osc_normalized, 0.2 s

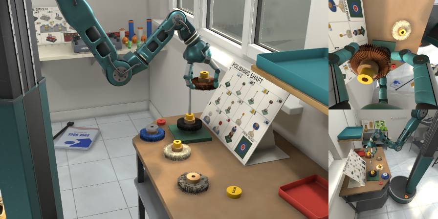R 479 203 269, 4 6 -100, -100 5 -4, 88, tips 0 -66 152, 25 14 149, -53 31 152. Base. Camera 578 -1120 749, -15 90 -40, 99 16 0

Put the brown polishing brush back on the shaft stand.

[-0.151, 0.201, 0.113, -0.002, 0.006, 0.067, 0.02, 0.000, 0.000, 0.000, 0.000, 0.000, 0.000, 0.000, 0.000, 0.000, 0.000, 0.000, 0.000]
